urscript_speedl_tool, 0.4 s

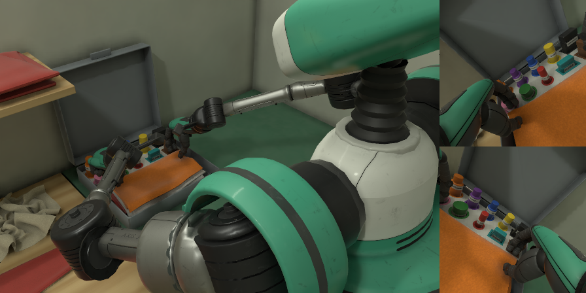R -124 730 1046, -16 98 8, -68 -17 72, 22, tips 15 29 125, 24 65 126, 6 65 125, -10 40 66, -21 39 59. L -280 732 920, -8 98 18, 62 19 -76, 21, tips 15 -29 124, 23 -65 125, 6 -65 125, -10 -40 66, -21 -39 60. Base. Camera 789, 0 56 83, 100 0 0

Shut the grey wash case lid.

speedl(in_tool([0.001, 0.002, -0.015, 0.00, 0.00, 0.00]), a=5) # right
rq_move(198) # right
set_thumb([0.000, 0.000, 0.000]) # right
set_index([0.000, 0.000, 0.000]) # right
set_middle([0.000, 0.000, 0.000]) # right
set_ring([0.000, 0.000, 0.000]) # right
set_little([0.000, 0.000, 0.000]) # right
speedl(in_tool([0.000, -0.001, -0.015, 0.00, 0.00, 0.00]), a=5) # left
rq_move(200) # left
set_thumb([0.000, 0.000, 0.000]) # left
set_index([0.000, 0.000, 0.000]) # left
set_middle([0.000, 0.000, 0.000]) # left
set_ring([0.000, 0.000, 0.000]) # left
set_little([0.000, 0.000, 0.000]) # left
set_base([0.000, 0.000, 0.000])
